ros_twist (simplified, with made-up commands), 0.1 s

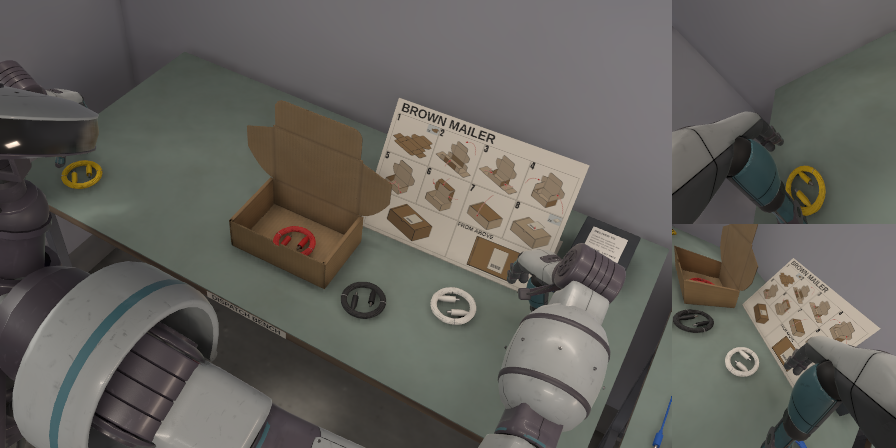R 724 -493 922, 1 1 -100, 79 61 1, 118, tips 21 -11 153, 30 127 154, 6 127 154. L 601 558 916, -1 0 -100, -94 -34 1, 118, tips 22 11 153, 30 -127 154, 6 -127 155. Base. Camera -244 -621 2053, 60 34 -72, 53 -85 3

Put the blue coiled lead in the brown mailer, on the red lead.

right_twist: {linear: {x: 0.046, y: -0.236, z: -0.012}, angular: {x: -0.01, y: 0.05, z: -0.27}}
right_gripper: {position: 0.117}
right_thumb: {thumb_x: 0.000, thumb_y: 0.000, thumb_z: 0.000}
right_index: {index_x: 0.000, index_y: 0.000, index_z: 0.000}
right_middle: {middle_x: 0.000, middle_y: 0.000, middle_z: 0.000}
left_twist: {linear: {x: 0.000, y: 0.000, z: 0.000}, angular: {x: 0.00, y: 0.00, z: 0.00}}
left_gripper: {position: 0.118}
left_thumb: {thumb_x: 0.000, thumb_y: 0.000, thumb_z: 0.000}
left_index: {index_x: 0.000, index_y: 0.000, index_z: 0.000}
left_middle: {middle_x: 0.000, middle_y: 0.000, middle_z: 0.000}
cmd_vel: {linear: {x: 0.000, y: 0.000}, angular: {z: 0.00}}
